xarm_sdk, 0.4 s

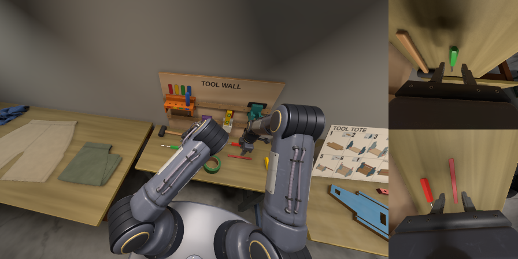R 528 -211 846, 2 2 -100, -100 2 -2, 41. L 523 184 829, 0 58 -82, -100 1 0, 41. Base. Camera 51 13 1549, 64 11 -76, 17 -99 0
right.set_servo_cartesian([528.5, -210.6, 846.2, -178.6, 1.2, -91.1])
right.set_gripper_position(315)
left.set_servo_cartesian([523.3, 183.9, 828.6, 179.8, 35.2, -90.6])
left.set_gripper_position(318)
base.move(0.0, 0.0, 0.0)

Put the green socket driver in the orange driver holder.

right.set_servo_cartesian([526.4, -213.0, 833.5, -179.7, 0.1, -90.0])
left.set_servo_cartesian([523.2, 183.8, 828.8, 179.9, 35.2, -90.6])
base.move(-0.1, -0.1, 0.0)
